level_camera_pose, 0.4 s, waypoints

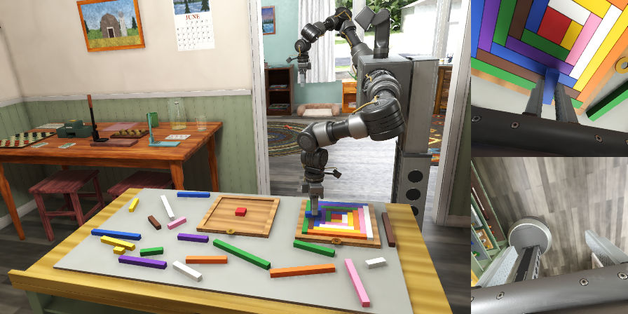R 368 313 1962, 0 100 0, 27 0 96, 110. L 237 633 1077, 0 100 0, -7 0 -100, 18. Base. Camera 711, -3 35 94, 100 8 0
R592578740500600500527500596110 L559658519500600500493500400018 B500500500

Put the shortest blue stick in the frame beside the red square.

R592578741 L554658537500600500474500404011
